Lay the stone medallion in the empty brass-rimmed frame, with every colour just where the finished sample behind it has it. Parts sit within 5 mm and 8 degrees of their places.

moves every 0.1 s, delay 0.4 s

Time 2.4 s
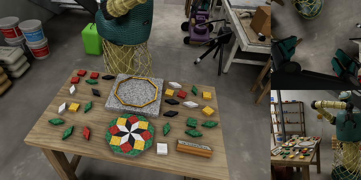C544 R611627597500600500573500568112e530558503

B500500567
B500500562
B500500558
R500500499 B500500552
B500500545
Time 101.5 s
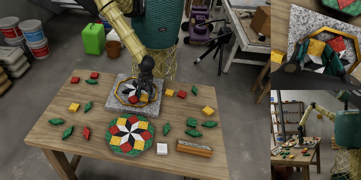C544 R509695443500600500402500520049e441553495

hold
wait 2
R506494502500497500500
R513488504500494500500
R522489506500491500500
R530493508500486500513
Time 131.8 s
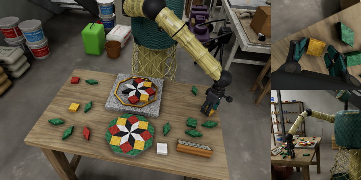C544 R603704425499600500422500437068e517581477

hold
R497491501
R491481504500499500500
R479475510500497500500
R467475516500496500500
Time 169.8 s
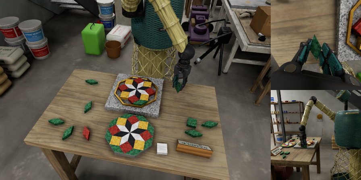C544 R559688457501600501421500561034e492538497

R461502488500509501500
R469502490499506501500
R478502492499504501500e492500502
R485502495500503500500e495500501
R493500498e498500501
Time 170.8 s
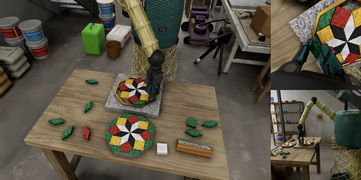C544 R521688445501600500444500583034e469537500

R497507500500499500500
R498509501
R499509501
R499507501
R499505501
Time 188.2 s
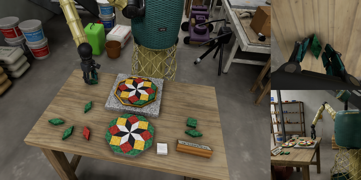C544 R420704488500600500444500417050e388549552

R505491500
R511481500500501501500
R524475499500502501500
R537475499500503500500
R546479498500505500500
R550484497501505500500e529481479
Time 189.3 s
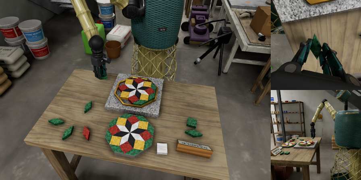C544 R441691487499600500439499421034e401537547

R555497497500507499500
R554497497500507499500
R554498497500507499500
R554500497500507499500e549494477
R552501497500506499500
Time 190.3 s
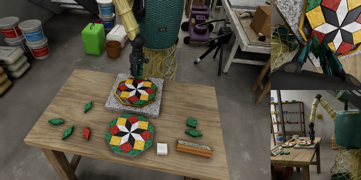C544 R500687485499600501420499440034e452525518

hold
hold
hold
R500499500
hold
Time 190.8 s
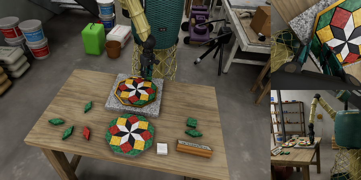C544 R513688485500600500417500444034e463525513

hold
R500503500500501500500
R500506500
R501508500e512502495
R501508499
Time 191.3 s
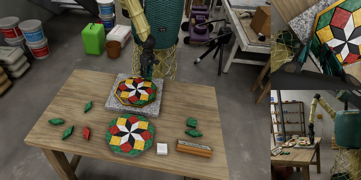C544 R513688485500600500417500444034e463525513

R499507499
R498506499
R499506499
R500505500
R501503500
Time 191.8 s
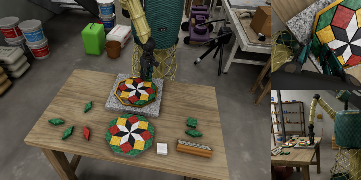C544 R513692484500600501417500444034e467526511

R500501500500500500510
R500500500500500500506
hold
hold
hold
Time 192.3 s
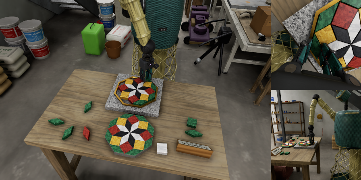C544 R513695484500600501417500444034e469528508

hold
R494495497500501500500
R487490493
R476490486500503500500
R467494480500505500513
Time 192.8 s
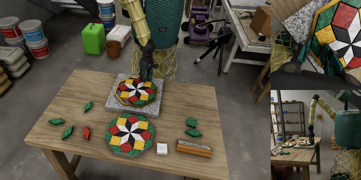C544 R513695484500600501417500444040e469528508

R460497476500506500500e460507508
R457498474500506500500
R456498473500507501500
R456499474500508501500
R456500474499508501500e471510507
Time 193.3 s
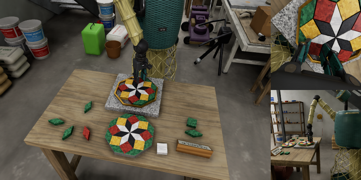C544 R500691477500600501414500449040e454529512

R456501473499508501500e474510506
R457501473500508501500e475512505
R457502474500508501500e476514504
R456503474500508501500e477514503
R456503474499508501500e479515502
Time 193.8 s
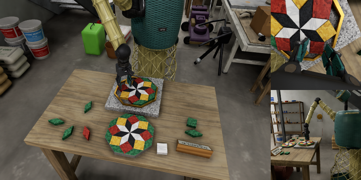C544 R476690462500600500408500462053e432535516

R457503474499508500500e481516501
R457504474500508500500
R457504474500507501500
R460505475499506501500
R466506479499504501500
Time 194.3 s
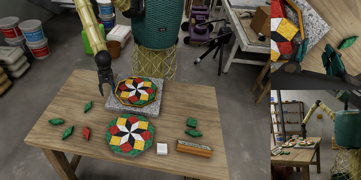C544 R451692447500600501403500477053e418544519

R473505483500503501500
R481504488500503501500
R488503493
R495501497
R499500499
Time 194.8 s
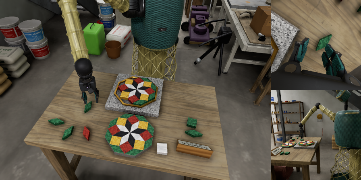C544 R430695434500600501401501488053e407554518

hold
hold
hold
R501504500499501500500
R501509500e504502495
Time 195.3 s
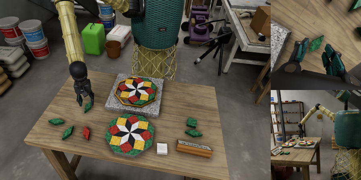C544 R425696431500600501401500490053e406558517

R501512500500501500500
R501512499
R500511500
R500509501
R501505501
R501501500
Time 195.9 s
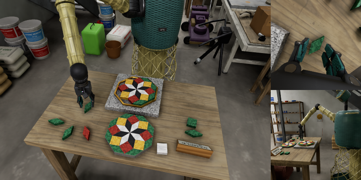C544 R425700430500600500400500491053e407559515

hold
R500499500500500500471
hold
R501500501
R501500501
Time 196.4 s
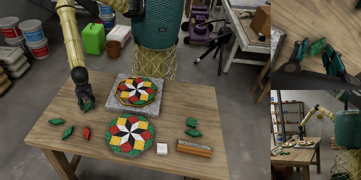C544 R425704430500600500400500491053e407561513

hold
hold
R504491503500501500500
R508481507500503500500
R518474515500506500500
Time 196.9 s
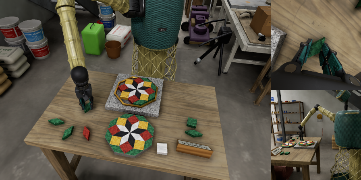C544 R425704430500600500400500491034e407561513

R529473525500510500500e518467511
R537477531500514501500
R540482533501516500500
R540488533501518500500
R538491532501519500500e536470502
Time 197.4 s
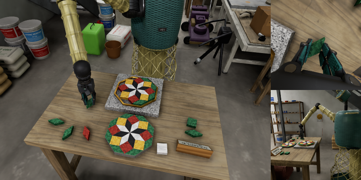C544 R430696435500600500400500498034e408555517

R536493532501519500500e538472501
R536494531500519500500e539475501
R536495531500519499500e540477501
R536496530500519499500e539480501
R536497530501519500500e532485502
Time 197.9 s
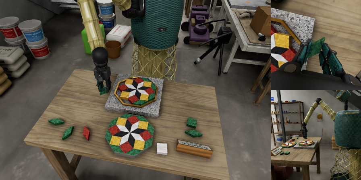C544 R451688453500600500405500531034e426536520

R537499532501518500500e531487502
R538500533500518500500e532488503
R539500533500517500500e531489502
R535500530500514499500e528492501
R529501525500511499500e527494500
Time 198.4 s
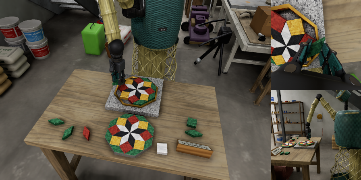C544 R471687470500600500422500563034e448523521

R521503518501507499500e521497499
R514502511501504499500e510500499
R507501505e501501499
Re498501500
hold
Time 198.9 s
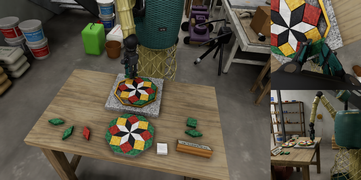C544 R489688487500600500442500582034e467517522

hold
hold
R499503500
R497507499
R498509498
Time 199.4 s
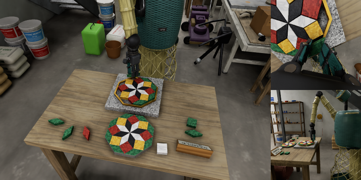C544 R492688489501600501444500583034e470517522

R500508499
R501507500
R501506499
R501506499
R500505500
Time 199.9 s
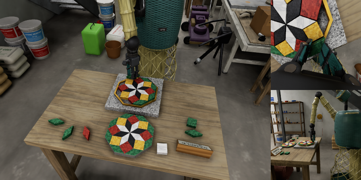C544 R491691488501600501444500583034e470519519

R500503500
R501502500500500500510
R500501500500500500506
hold
hold
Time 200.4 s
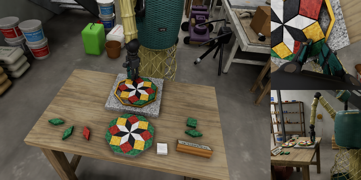C544 R491695488501600501444500583034e473521515

hold
hold
R495494496
R487490490500501500500
R476491481500502500500
R466494473500502500513
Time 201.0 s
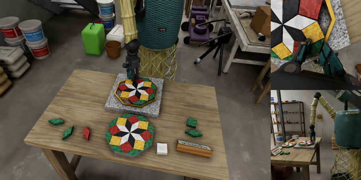C544 R491695488501600501444500583040e473522515

R460496468500502501500
R458497466500503501500
R458498466500504500500
R458499466499504500500
R457500466499504501500
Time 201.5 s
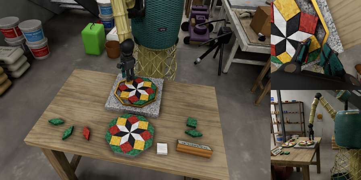C544 R481691480501600501446500584045e459522518

R458500466500504501500
R458501466500504501500
R457501466499504501500
R457501466499504501500e479519496
R458501466500504501500e481520494
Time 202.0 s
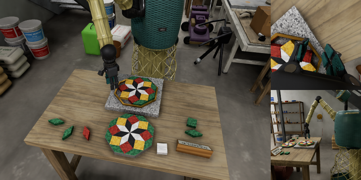C544 R457691461501600500451500587053e435531520

R458502466500504501500e482522493
R458502466499504500500e483522492
R458502466499504500500e484523492
R458502466499504501500
R459503466499504501500e480531492
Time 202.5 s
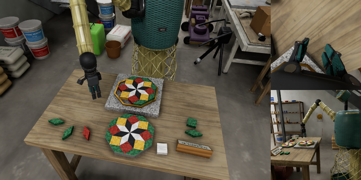C544 R434691441501600501458499591053e420542518

R459503466499503501500e477536493
R458504467499503501500
R460505468499503501500
R467504471499502501500
R473504476499502500500e494528489
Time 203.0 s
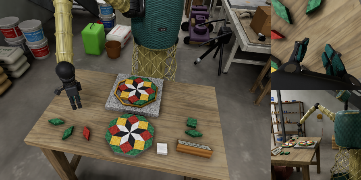C544 R410692422501600501465500594053e410557514

R481504483e491525495
R488504490e493517497
R495501495e498507498
R500499498e500501499
hold
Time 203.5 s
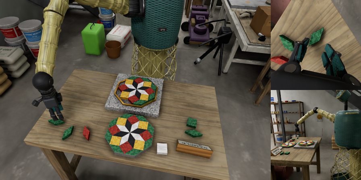C544 R390695406501600501470500595053e404575507

hold
hold
hold
hold
hold
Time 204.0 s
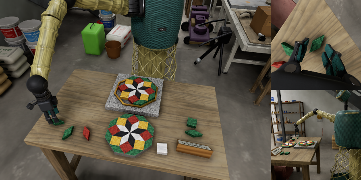C544 R386696403501600500470500596053e402579507

hold
hold
R500504501
R500508501
R500511501
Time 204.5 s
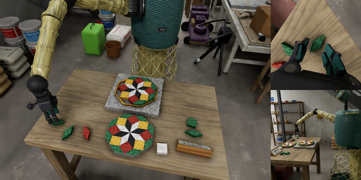C544 R386696403501600500470500596053e402579507

R500512500
R500511500500499501500
R501509500
R501505500500500500500
hold
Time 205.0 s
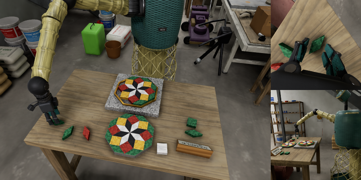C544 R386700403501600500470500596053e402581506

hold
R501499501500500500471
hold
hold
hold
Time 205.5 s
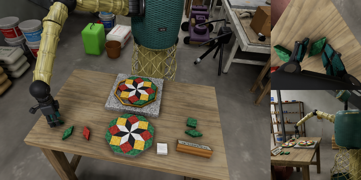C544 R386704403500600500470500595053e402584504

hold
hold
R503490503
R508481506500498500500
R518475514500496500500
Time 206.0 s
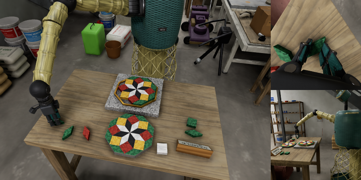C544 R386704403501600500470500595034e402584505

R528474522500493500500
R535477528500490500500
R539482531501489500500
R540487533501487500500
R541489533501485499500e501475519
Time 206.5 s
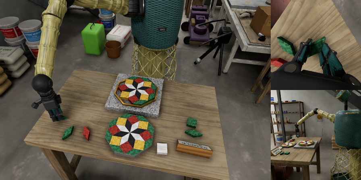C544 R391696408500600500466500594034e401577508

R541491534501484499500
R543493534501484500500
R542495534501483500500
R542496534501483499500
R542497534501483499500
